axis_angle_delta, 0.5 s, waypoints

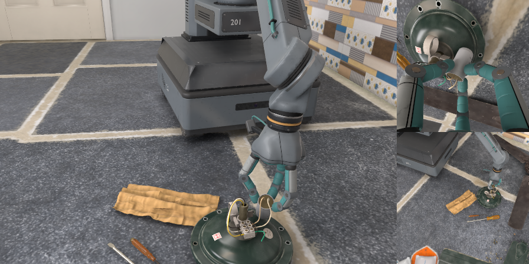R 722 -178 124, 5 -9 -99, 33 94 -7, 22, tips 0 -24 146, 9 6 141, -20 11 146. Camera 1191 -452 527, -86 24 -45, 27 96 1

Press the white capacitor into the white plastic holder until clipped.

position: -1.4 -0.9 0.0; rotation: -0.39 0.29 0.87 35.5; gripper: 0.8; thumb: -0.1 2.2 -1.2; index: -0.7 -0.4 -0.4; middle: 2.3 -2.5 -1.9
